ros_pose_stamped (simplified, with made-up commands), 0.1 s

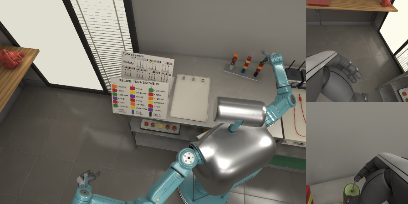R 467 -703 198, 45 7 -89, 15 -99 0, 22, tips 15 21 124, 15 73 125, 6 45 65. L 218 684 340, 37 -64 -67, -52 -74 42, 36, tips 15 -21 125, 21 -72 126, 4 -72 125. Base. Camera -176 470 1433, 49 -19 -85, -45 -89 -6
right_pose: {position: {x: 0.4671, y: -0.7032, z: 0.1975}, orientation: {x: -0.970, y: -0.071, z: -0.234, w: 0.019}}
right_gripper: {position: 0.0224}
right_thumb: {thumb_x: 0.0149, thumb_y: 0.0212, thumb_z: 0.1240}
right_index: {index_x: 0.0151, index_y: 0.0726, index_z: 0.1254}
right_middle: {middle_x: 0.0064, middle_y: 0.0445, middle_z: 0.0653}
left_pose: {position: {x: 0.2180, y: 0.6837, z: 0.3404}, orientation: {x: 0.892, y: -0.201, z: 0.274, w: 0.298}}
left_gripper: {position: 0.0360}
left_thumb: {thumb_x: 0.0149, thumb_y: -0.0214, thumb_z: 0.1245}
left_index: {index_x: 0.0213, index_y: -0.0724, index_z: 0.1257}
left_middle: {middle_x: 0.0039, middle_y: -0.0724, middle_z: 0.1250}
base: {forward: 0.0000, left: 0.0000, turn_left: 0.000}

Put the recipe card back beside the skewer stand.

right_pose: {position: {x: 0.4693, y: -0.7036, z: 0.2385}, orientation: {x: -0.970, y: -0.072, z: -0.234, w: 0.019}}
right_gripper: {position: 0.0285}
right_thumb: {thumb_x: 0.0149, thumb_y: 0.0170, thumb_z: 0.1240}
right_index: {index_x: 0.0152, index_y: 0.0768, index_z: 0.1254}
right_middle: {middle_x: 0.0064, middle_y: 0.0435, middle_z: 0.0703}
left_pose: {position: {x: 0.2179, y: 0.6838, z: 0.3399}, orientation: {x: 0.892, y: -0.201, z: 0.274, w: 0.298}}
left_thumb: {thumb_x: 0.0149, thumb_y: -0.0215, thumb_z: 0.1245}
left_index: {index_x: 0.0212, index_y: -0.0726, index_z: 0.1257}
left_middle: {middle_x: 0.0046, middle_y: -0.0729, middle_z: 0.1254}
